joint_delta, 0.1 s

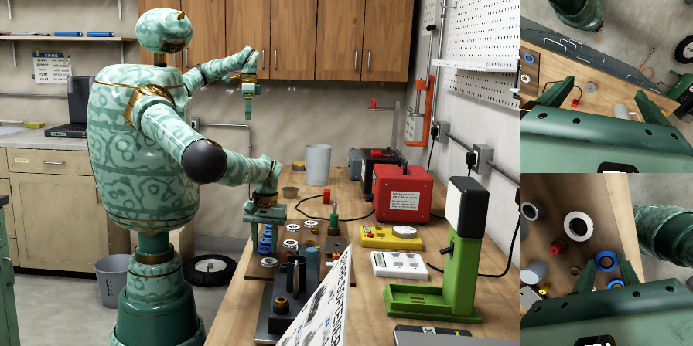R joints 69 61 -93 123 92 -91 17, 346 -261 29, 0 0 -100, -96 27 0, 40. L joints 135 79 -107 130 157 -129 98, 309 341 310, 0 0 -100, 0 100 0, 110. Torso joints 415. Base. Camera 276 -1489 542, 4 97 -24, 100 -4 1

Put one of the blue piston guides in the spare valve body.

R504501501503506496502492 B500500500
